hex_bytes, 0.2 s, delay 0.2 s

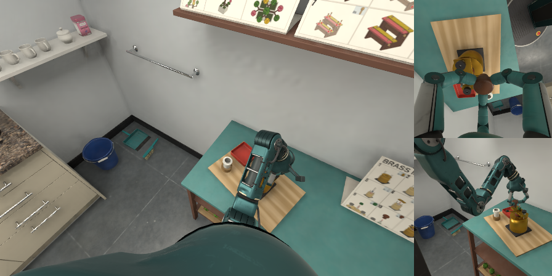R 257 666 335, 0 100 0, -100 0 -8, 29, tips 0 -22 136, 20 12 136, -20 11 136. Base. Camera 918, 0 78 62, 100 0 0

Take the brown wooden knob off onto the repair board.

89F861A1080C80D724E81800800800800800800800800800800800800
